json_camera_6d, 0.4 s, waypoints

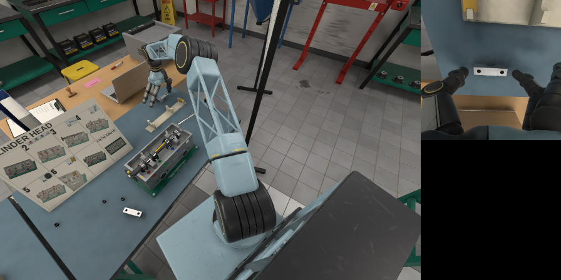R -309 -294 1157, -1 61 79, -57 65 -51, 95, tips 0 -61 176, 30 124 157, 0 58 178, -30 125 157. Base. Camera 780, 0 -61 -79
{"arm": {"position": [-0.309, -0.294, 1.157], "rotation": [0.824, 0.453, -0.341, -0.567, 0.649, -0.507], "gripper": 0.095, "thumb": [0.000, -0.061, 0.176], "index": [0.030, 0.124, 0.157], "middle": [0.000, 0.058, 0.178], "ring": [-0.030, 0.125, 0.157]}, "base": [0.000, 0.000, 0.000]}

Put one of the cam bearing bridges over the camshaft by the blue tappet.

{"arm": {"position": [-0.310, -0.286, 1.168], "rotation": [0.824, 0.455, -0.339, -0.567, 0.649, -0.507], "gripper": 0.096, "thumb": [0.000, -0.060, 0.176], "index": [0.030, 0.124, 0.158], "middle": [0.000, 0.058, 0.178], "ring": [-0.030, 0.125, 0.156]}, "base": [0.000, 0.000, 0.000]}
